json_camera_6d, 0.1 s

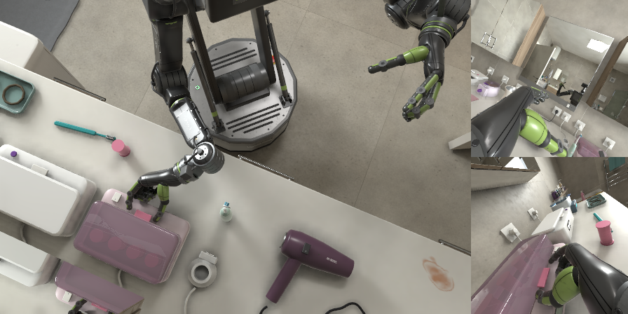R -238 139 1023, -37 90 22, -91 -40 8, 40, tips 17 9 124, 16 83 125, 6 44 75, -10 40 66, -21 39 60. L 303 -134 773, -85 50 13, -37 -76 53, 96, tips 15 12 123, 21 -106 124, 4 -106 125, -13 -107 122, -28 -104 102. Camera 1089, 0 -22 -98
{"right": {"position": [-0.238, 0.139, 1.023], "rotation": [-0.158, 0.167, -0.973, -0.914, -0.398, 0.080], "gripper": 0.040, "thumb": [0.017, 0.009, 0.124], "index": [0.016, 0.083, 0.125], "middle": [0.006, 0.044, 0.075], "ring": [-0.010, 0.040, 0.066], "little": [-0.021, 0.039, 0.060]}, "left": {"position": [0.303, -0.134, 0.773], "rotation": [-0.370, -0.403, -0.837, -0.369, -0.763, 0.530], "gripper": 0.096, "thumb": [0.015, 0.012, 0.123], "index": [0.021, -0.106, 0.124], "middle": [0.004, -0.106, 0.125], "ring": [-0.013, -0.107, 0.122], "little": [-0.028, -0.104, 0.102]}}

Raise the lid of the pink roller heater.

{"right": {"position": [-0.236, 0.139, 1.024], "rotation": [-0.158, 0.177, -0.971, -0.914, -0.399, 0.076], "gripper": 0.043, "thumb": [0.013, 0.007, 0.124], "index": [0.014, 0.087, 0.125], "middle": [0.006, 0.044, 0.075], "ring": [-0.010, 0.040, 0.066], "little": [-0.020, 0.039, 0.059]}, "left": {"position": [0.302, -0.132, 0.773], "rotation": [-0.371, -0.403, -0.837, -0.368, -0.763, 0.531], "gripper": 0.096, "thumb": [0.015, 0.012, 0.123], "index": [0.021, -0.106, 0.124], "middle": [0.004, -0.106, 0.125], "ring": [-0.013, -0.107, 0.122], "little": [-0.028, -0.104, 0.102]}}
